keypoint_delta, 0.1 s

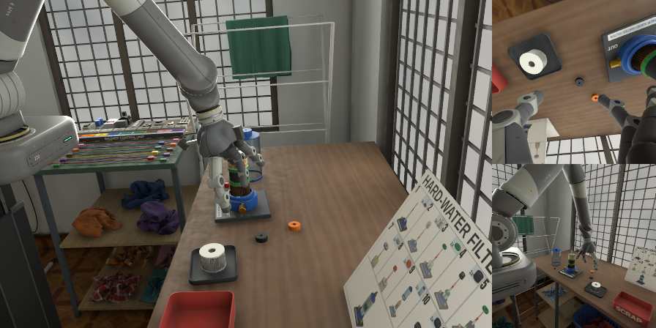R -62 448 932, 22 97 -7, 33 -1 94, 101, tips 0 -69 176, 30 124 157, 0 55 178, -30 125 157. Base. Camera 1437, -3 38 92, 100 8 0

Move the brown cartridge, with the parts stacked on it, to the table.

R446488510534494510497497493t500510500i500500501m500495500r500500500
